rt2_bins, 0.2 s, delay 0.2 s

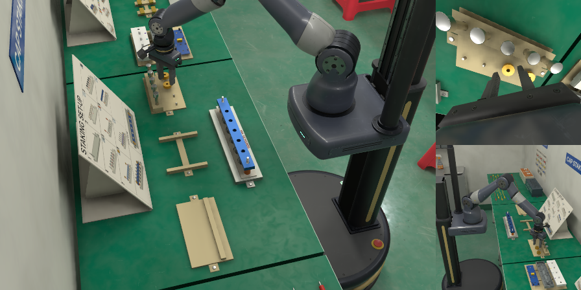R 521 -319 846, 1 -1 -100, 62 -78 1, 41. Base. Camera 698 1082 1925, -18 -68 -71, -97 25 0

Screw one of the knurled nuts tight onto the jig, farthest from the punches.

0 128 129 122 128 128 128 160 128 128 128
